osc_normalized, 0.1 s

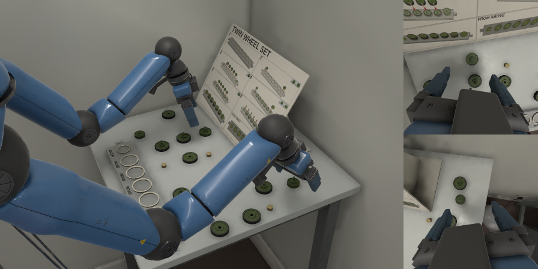R 708 -128 882, 48 13 -87, 26 -97 0, 94. L 624 268 880, 23 -11 -97, -42 -91 0, 94. Base. Camera 131 -712 1596, 38 71 -59, 87 -49 -4

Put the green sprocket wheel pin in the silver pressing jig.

[0.000, 0.000, 0.000, 0.000, 0.000, 0.000, -1.00, 0.000, 0.000, 0.000, 0.000, 0.000, 0.000, -1.00, 0.000, 0.000, 0.000]
